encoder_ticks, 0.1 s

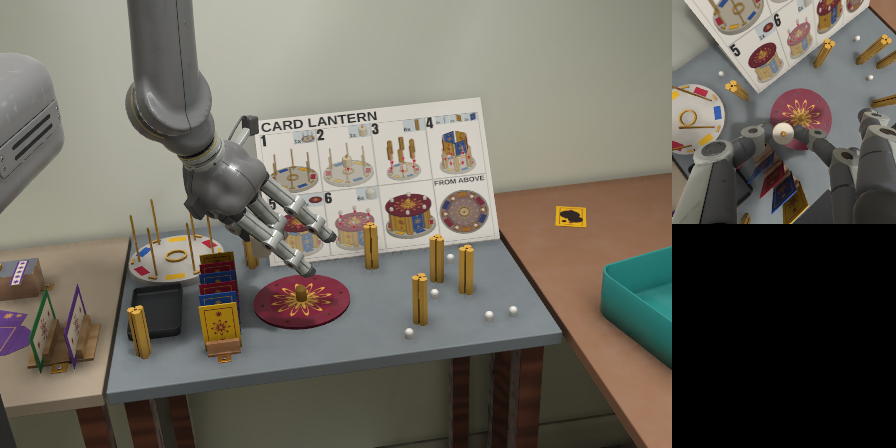R joints 19 62 4 120 27 -36 94, 544 -167 122, 41 -24 -88, -50 -87 0, 23, tips 0 -25 175, 30 104 173, 0 21 177, -30 104 173. Torso joints 907. Camera -506 -407 688, 88 11 -46, 9 -99 -6
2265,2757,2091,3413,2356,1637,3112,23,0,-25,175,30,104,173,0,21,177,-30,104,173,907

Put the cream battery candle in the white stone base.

2272,2725,2123,3448,2222,1651,3043,8,0,-13,171,30,102,174,0,1,169,-30,102,174,907
